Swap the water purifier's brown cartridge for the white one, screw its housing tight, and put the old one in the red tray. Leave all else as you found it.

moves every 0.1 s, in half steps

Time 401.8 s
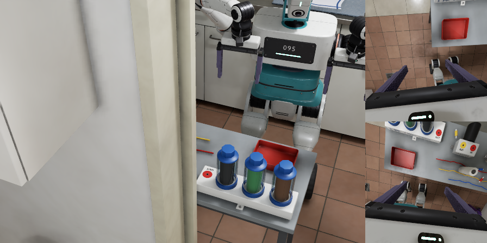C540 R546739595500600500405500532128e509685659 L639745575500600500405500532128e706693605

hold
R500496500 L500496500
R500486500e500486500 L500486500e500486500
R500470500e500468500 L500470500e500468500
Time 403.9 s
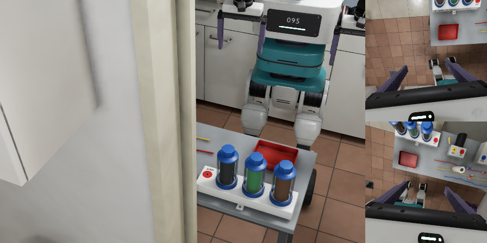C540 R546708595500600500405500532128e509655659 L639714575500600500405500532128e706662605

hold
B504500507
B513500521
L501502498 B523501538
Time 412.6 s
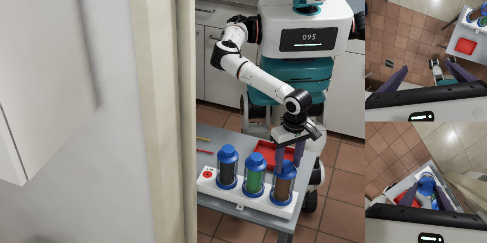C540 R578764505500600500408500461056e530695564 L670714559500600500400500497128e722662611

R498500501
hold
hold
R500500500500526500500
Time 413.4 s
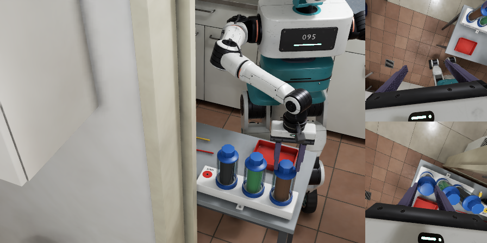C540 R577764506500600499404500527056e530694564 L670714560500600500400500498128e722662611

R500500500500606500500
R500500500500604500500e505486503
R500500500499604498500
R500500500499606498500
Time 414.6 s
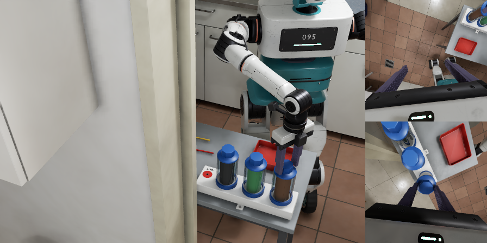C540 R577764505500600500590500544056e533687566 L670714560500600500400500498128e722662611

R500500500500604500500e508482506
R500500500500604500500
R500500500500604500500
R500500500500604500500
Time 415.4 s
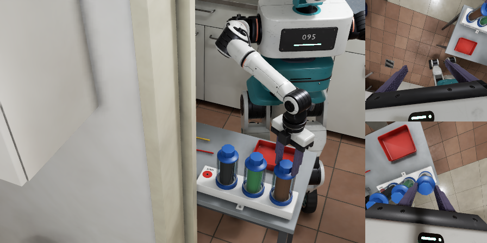C540 R577764506500600500558500419056e535683567 L670714560500600500400500498128e722662611

R500500500500518500500
hold
R503500497
hold
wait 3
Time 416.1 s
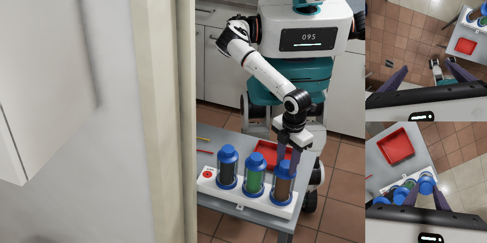C540 R577765506500600500554500416045e535683567 L670714560500600500400500498128e722662611

R503500497498472501500
R503500497498442501500
R503500497498418501500
R503500497499402498500
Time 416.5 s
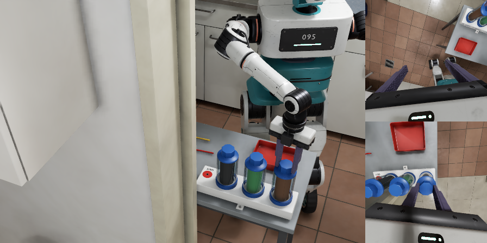C540 R577764506500600500587500450045e534684566 L670714560500600500400500498128e722662611

R503498497499396498500
R503498497499394498500
R503498497499392498500
R503498497499392498500e498506499
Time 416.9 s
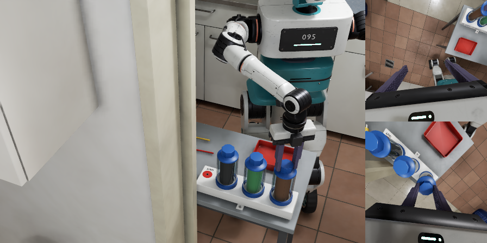C540 R577764506500600500596500527045e533688566 L670714560500600500400500498128e722662611

R503498497499392498500
R503498497499392498500
R503498497499394498500
R503498497499394498500
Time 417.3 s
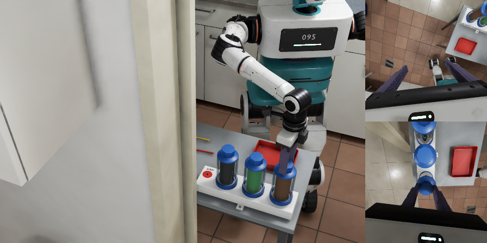C540 R577764506500600500548500588045e531689565 L670714560500600500400500498128e722662611

R503498497500392500500
R503498497500392500500
R503498497500392500500
R503498497500392500500e501506498
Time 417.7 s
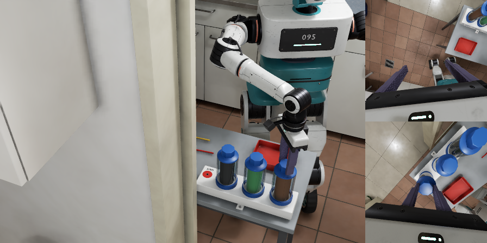C540 R577764506500600500469500595045e530692565 L670714560500600500400500498128e722662611

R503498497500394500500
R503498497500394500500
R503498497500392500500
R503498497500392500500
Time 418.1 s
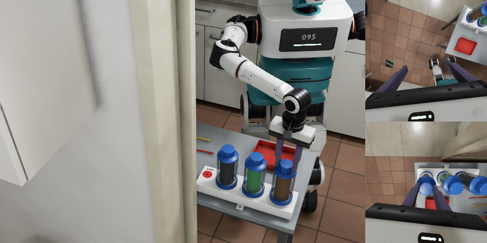C540 R577764506500600500410500544045e530694565 L670714560500600500400500498128e722662611

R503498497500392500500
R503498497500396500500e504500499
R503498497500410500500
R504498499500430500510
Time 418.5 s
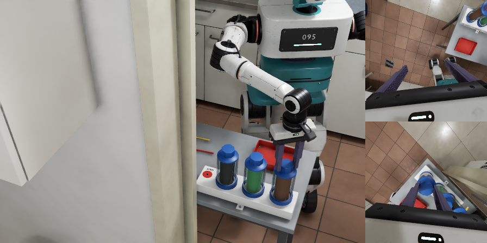C540 R577764506500600500403500474047e530695564 L670714560500600500400500498128e722662611

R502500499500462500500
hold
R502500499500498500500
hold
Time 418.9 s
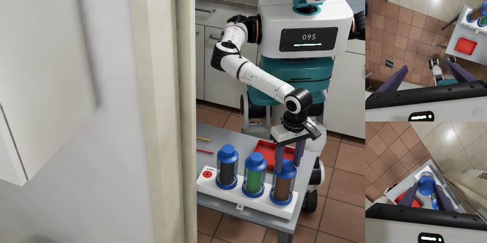C540 R577764506500600500407500464056e530695564 L670714560500600500400500498128e722662611

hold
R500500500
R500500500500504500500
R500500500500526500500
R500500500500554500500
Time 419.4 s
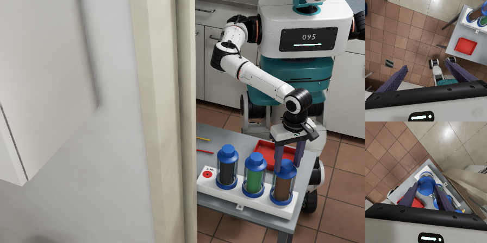C540 R577764506500600500402500478056e530695564 L670714560500600500400500498128e722662611

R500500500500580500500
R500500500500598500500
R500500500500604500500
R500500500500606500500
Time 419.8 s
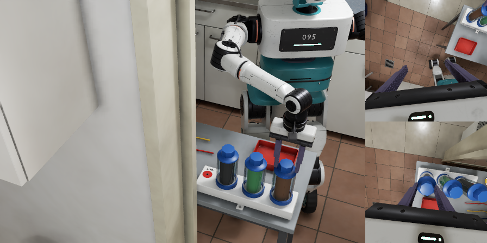C540 R577764506500600500413500549056e530694564 L670714560500600500400500498128e722662611

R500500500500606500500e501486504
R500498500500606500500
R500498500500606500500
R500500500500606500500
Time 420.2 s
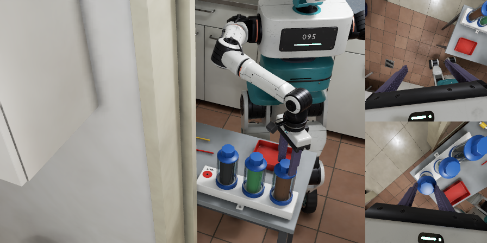C540 R577764506500600500477500597056e531692565 L670714560500600500400500498128e722662611

R500500500500606500500
R502500499500606500500
R500500500500606500500e504484505
R501500502500604500500
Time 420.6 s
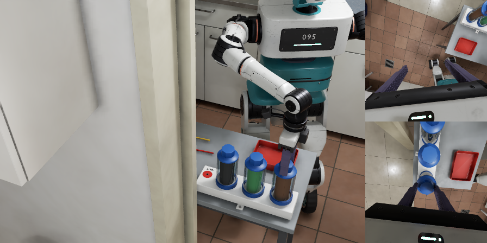C540 R577764506500600500555500584056e532690565 L670714560500600500400500497128e722662611

R500500500498604501500
R500502500500606500500
R500500500500606500500
R499498498500606500500
